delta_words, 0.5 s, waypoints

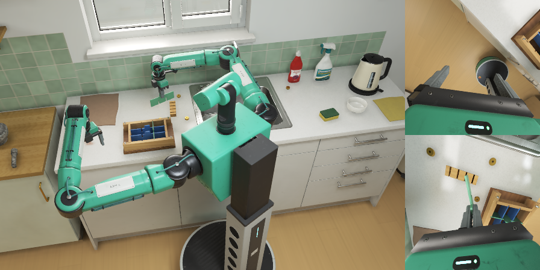R -253 1243 1605, 1 100 1, 55 0 -84, 3. L -526 1152 1108, 0 100 0, 78 0 63, 110. Base. Camera 1408, -1 70 72, 100 2 0

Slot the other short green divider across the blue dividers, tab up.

R left 59 near 106 ccw 38 close 3 L right 0 tipaway 0 B500500500
